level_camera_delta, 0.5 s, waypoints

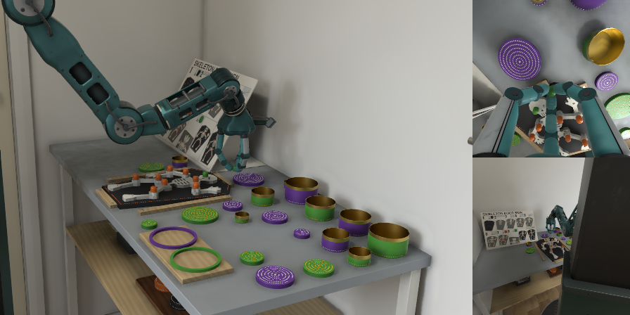R 16 526 1582, 1 100 0, -48 1 -88, 10, tips 0 -13 152, 12 7 152, -11 7 151. Base. Camera 593, 1 30 95, 100 -4 0

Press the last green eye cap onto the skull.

R430515516500505501490t500517490i478487485m522488485
